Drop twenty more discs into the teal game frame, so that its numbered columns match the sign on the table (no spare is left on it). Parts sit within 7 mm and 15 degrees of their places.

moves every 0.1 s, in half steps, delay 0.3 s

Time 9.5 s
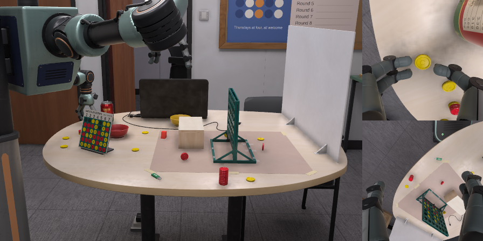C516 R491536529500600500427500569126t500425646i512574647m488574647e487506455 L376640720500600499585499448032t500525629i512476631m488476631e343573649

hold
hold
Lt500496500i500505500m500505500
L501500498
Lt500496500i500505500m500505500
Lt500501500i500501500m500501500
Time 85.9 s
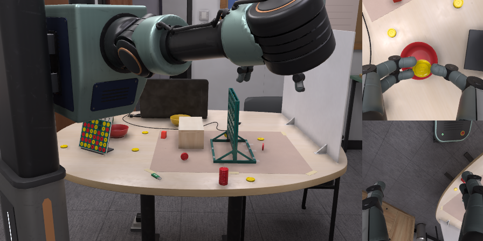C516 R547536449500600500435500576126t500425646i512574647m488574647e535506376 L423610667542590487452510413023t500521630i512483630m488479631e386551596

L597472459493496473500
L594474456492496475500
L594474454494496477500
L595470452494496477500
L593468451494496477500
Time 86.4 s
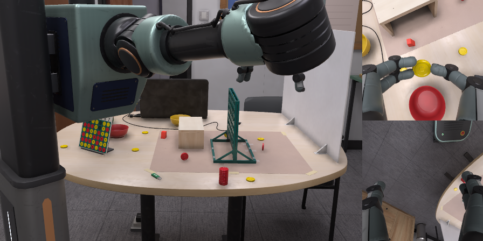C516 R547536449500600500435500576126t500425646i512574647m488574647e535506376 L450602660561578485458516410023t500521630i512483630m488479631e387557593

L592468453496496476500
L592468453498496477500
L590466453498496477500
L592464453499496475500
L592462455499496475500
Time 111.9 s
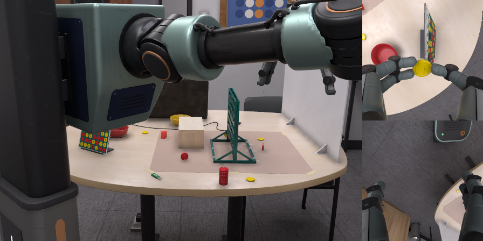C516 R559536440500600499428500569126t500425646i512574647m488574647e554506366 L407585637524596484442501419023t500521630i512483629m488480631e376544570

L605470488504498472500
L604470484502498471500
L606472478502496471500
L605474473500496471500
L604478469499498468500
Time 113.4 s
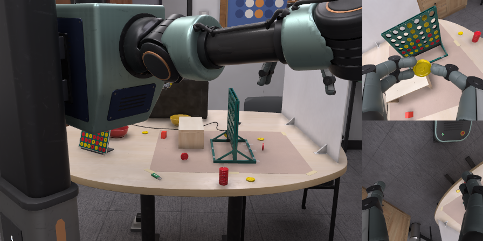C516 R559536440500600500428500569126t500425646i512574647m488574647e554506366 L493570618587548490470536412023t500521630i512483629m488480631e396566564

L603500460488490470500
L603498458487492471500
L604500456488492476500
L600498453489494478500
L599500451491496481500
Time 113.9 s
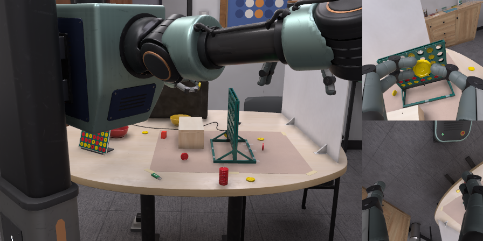C516 R559536440500600500428500569126t500425646i512574647m488574647e554506366 L521570608598519493487531406023t500521630i512483629m488480631e413578554

L585502455492498485500
L574506458493498490500
L554514470495498495500
L535516481
L514510494501500498500
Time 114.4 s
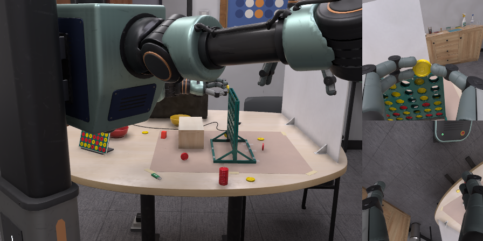C516 R559536440500600500428500569126t500425646i512574647m488574647e554506366 L547570597600502496495523403023t500521630i512483629m488480631e434583542

hold
hold
hold
hold
hold
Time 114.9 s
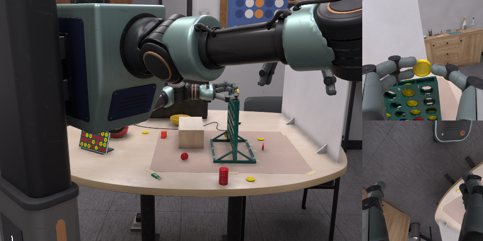C516 R559536440500600500428500569126t500425646i512574647m488574647e554506366 L554573593600500496497522403023t500521630i512483629m488480631e441582538

L496498499
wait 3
L498504501500506500500
L499508502500512500500
L499510502
L498510499500504500500
L496508499
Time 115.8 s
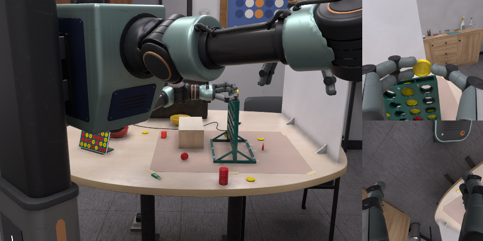C516 R559536440500600500428500569126t500425646i512574647m488574647e554506366 L553574593600500494494522403023t500521630i512483629m488480631e441582538

L496504499
L496502499
hold
hold
hold
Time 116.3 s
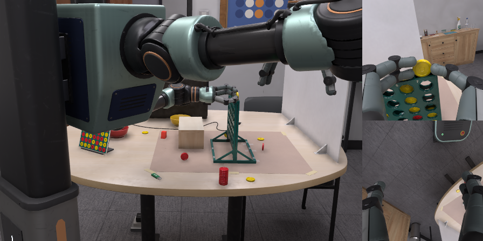C516 R559536440500600500428500569126t500425646i512574647m488574647e554506366 L554576593600500491491522403023t500521630i512483629m488480631e441580540

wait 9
Lt500497498i500501500m500503499
L498496499t500501500i500501500m500501500
L498494499t500502500i500498500m500498500
L496494501t500503500i500497500m500497500
L489488503t500504500i500495500m500495500
L478482504502500501500t500503500i500495501m500498500
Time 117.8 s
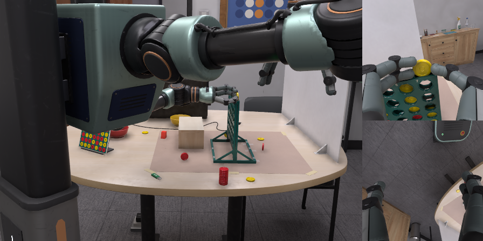C516 R559536440500600500428500569126t500425646i512574647m488574647e554506366 L554576593600500491491522403023t500522630i512483630m488480631e441580540

L464472511507498506500
L451466519511496511500i500497501
L442464527520492518500t500500499
L441468533525490522500
L443470534526490524500t500499500
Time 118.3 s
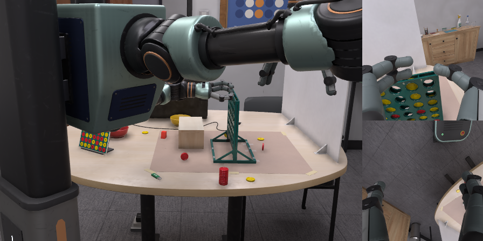C516 R559536440500600500428500569126t500425646i512574647m488574647e554506366 L549572595600504492491525404032t500526630i512477630m488476631e438581541

L445472532526490526500
L448470531526488526500
L448470531526488524500
L448470529526488526500
L449470525526486526500
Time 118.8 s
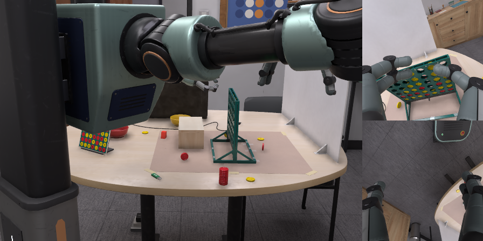C516 R559536440500600500428500569126t500425646i512574647m488574647e554506366 L534565604597525503492544410032t500525630i512476631m488476631e429581547

L447468525526486526500
L448468523524486525500
L448468523524486525500
L446468522526486526500
L445466524526486526500
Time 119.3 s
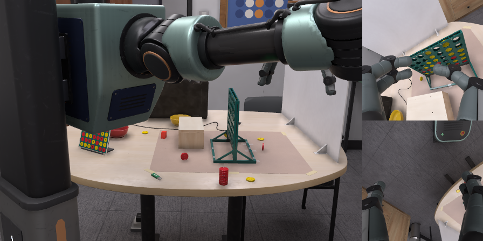C516 R559536440500600500428500569126t500425646i512574647m488574647e554506366 L521558612587544523490562422032t500525630i512476631m488476631e423579552

L447466525526486526500
L447468525526486524500
L447466527526484524500
L445464526526486524500
L445464526526486526500
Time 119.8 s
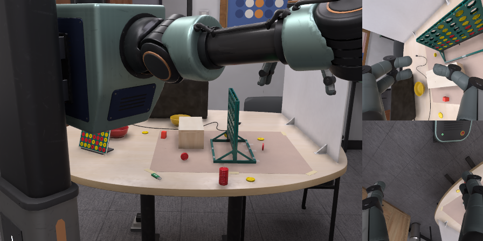C516 R559536440500600500428500569126t500425646i512574647m488574647e554506366 L507550619571554545483575436032t500525630i512476631m488476631e422575556

L444466528526488526500
L444464528526488526500
L440466529525488528500
L438466528523490527500
L436462530523490529500
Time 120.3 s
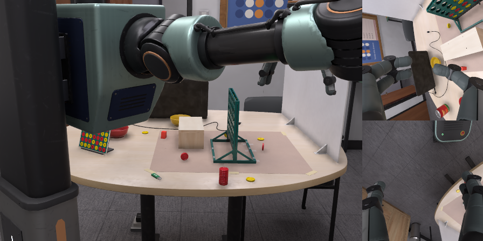C516 R559536440500600500428500569126t500425646i512574647m488574647e554506366 L492541627552555565471584453032t500525630i512476631m488476631e422572560

L432460529523490529500
L426454525521486529500
L424450520520484524500
L431450510520482518500
L442458500516484511500
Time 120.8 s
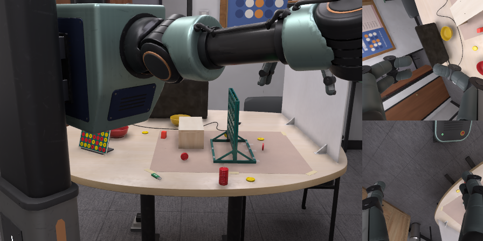C516 R559536440500600500428500569126t500425646i512574647m488574647e554506366 L475532635532550581453582468032t500525630i512476631m488476631e418568564

L466476497509490505500
L488492499
hold
hold
L498498499
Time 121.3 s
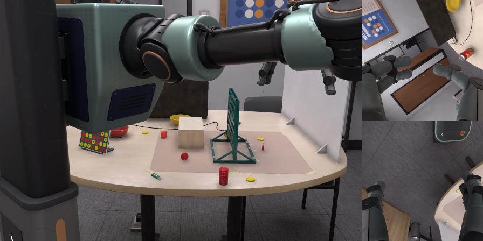C516 R559536440500600500428500569126t500425646i512574647m488574647e554506366 L461522637516542589447580472032t500525630i512476631m488476631e412564568

hold
hold
R495502503502500501500
R493508510505500504500
R490516520508500508500e507510506
R487524530511500511500e507508506
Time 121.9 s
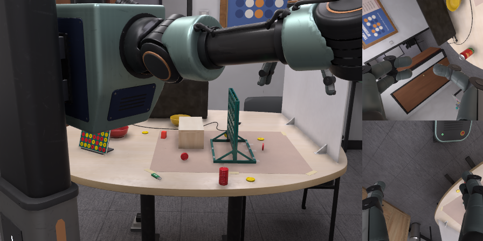C516 R559536440500600500428500569126t500425646i512574647m488574647e554506366 L462522637516542589447580472032t500525630i512476631m488476631e412564568

R481528536513502514500e507510506
R475532545516504517500e510520509
R471536552519504522500e510524507
R465540557522506525500e513530512
R462540562523510527500e510534509
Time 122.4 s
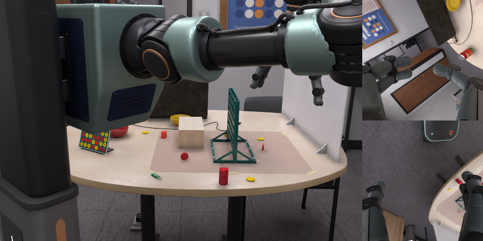C516 R556542448491599509429487569126t500425646i512574647m488574647e556509367 L462522637516542589447580472032t500525630i512476631m488476631e413564568

R456538567526512532500e509538511
R454536568527516537500e507540510
R452534567527518539500e503544505
R451532569528524541500e498546506
R456526569527528543500e496550501 Le503500497
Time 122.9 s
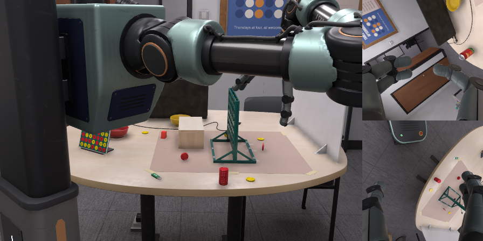C516 R546552465468590530442456569126t500425646i512574647m488574647e558516370 L462522637516542589447580472032t500525630i512476631m488476631e413564568

R461522566525532544500e490552497
R468520562524536546500e485550496
R476520556522540548500
R486516548520544547500
R496518543519548549500
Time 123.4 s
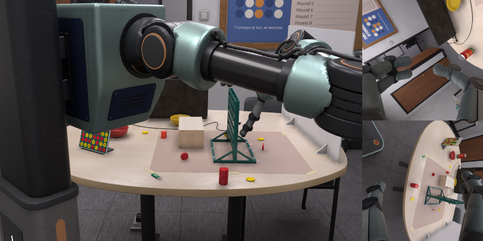C516 R534560484448563558482425564126t500425646i512574647m488574647e558528371 L462522637516542589447580472032t500525630i512476631m488476631e413564568

R507522533516550548500
R519524522512550547500
R526528510508550544500
R533536501507554541500
R538540492504552538500
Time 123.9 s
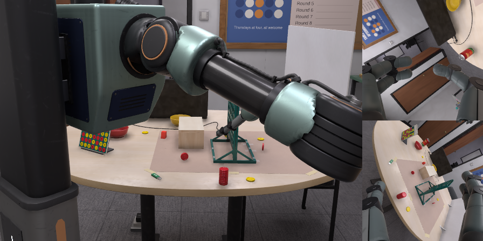C516 R533564496459529586541421546126t500425646i512574647m488574647e551541367 L462522637516542589447580472032t500525630i512476631m488476631e412564568

R539544480502552536500
R539546472500550531500
R537548463496548528500
R535548458497544526500
R529546454495540524500
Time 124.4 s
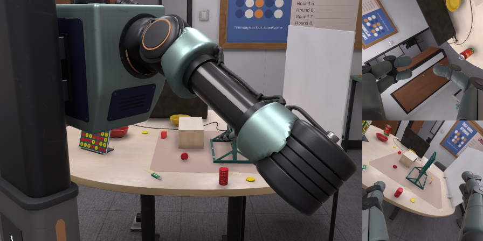C516 R544575495496516599581442513126t500425646i512574647m488574647e539549361 L462522637516542589447580472032t500525630i512476631m488476631e413564568

R524542453495536519500
R519536455496532515500
R516532459496528513500
R512526464495524511500
R508520471496518507500
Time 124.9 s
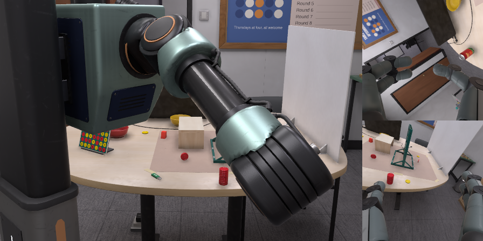C516 R553587484528522594590461482126t500425646i512574647m488574647e530549355 L462522637516542589447580472032t500525630i512476631m488476631e413564568

R505512481498512506500
R503506488
hold
hold
hold
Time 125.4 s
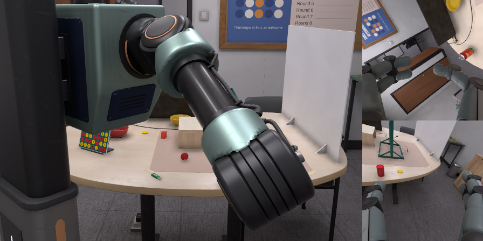C516 R556593477542527587589468467126t500425646i512574647m488574647e523550352 L462522637516542589447580472032t500525630i512476631m488476631e413564568

hold
hold
R497496497
hold
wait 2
B500501500
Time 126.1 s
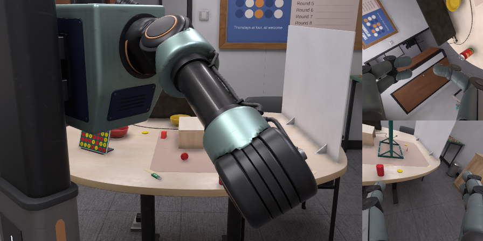C516 R556593476542527587589468468126t500425646i512574647m488574647e524549352 L462522637516542589447580472032t500525630i512476631m488476631e413564568

B501505500
R498496499 B503511500
B505519500
B506526500
B508534500
B509540500
